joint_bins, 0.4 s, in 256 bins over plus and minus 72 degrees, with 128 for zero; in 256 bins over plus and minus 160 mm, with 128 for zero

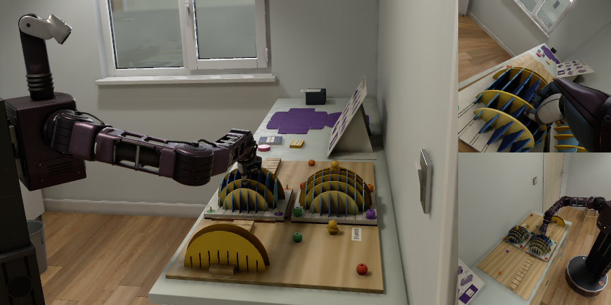R joints 71 53 -78 92 84 -43 -9, 569 -167 116, 10 8 -99, 72 69 13, 0, tips 18 33 104, 18 44 104, 5 33 54, -8 32 49, -18 32 46. Torso joints 691. Base. Camera -277 -1426 683, 51 81 -30, 84 -54 -6

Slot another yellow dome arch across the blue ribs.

128 128 128 128 128 128 128 42 130 112 130 129 142 130 128 128 128 128 128 128 128 128 128 128 128 128 128
